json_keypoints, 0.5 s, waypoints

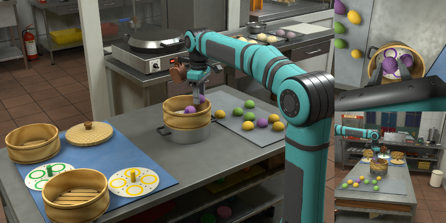R 626 -116 153, 0 0 -100, -44 90 0, 39. Base. Camera -434 774 736, 75 -52 -42, -59 -81 -4
{"arm": {"points": [625.3, -115.7, 272.8, 638.7, -142.2, 152.9, 612.6, -89.5, 152.8]}, "base": [0.0, 0.0, 0.000]}

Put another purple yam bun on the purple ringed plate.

{"arm": {"points": [624.9, -115.8, 203.9, 638.1, -142.0, 84.0, 612.3, -89.8, 83.9]}}
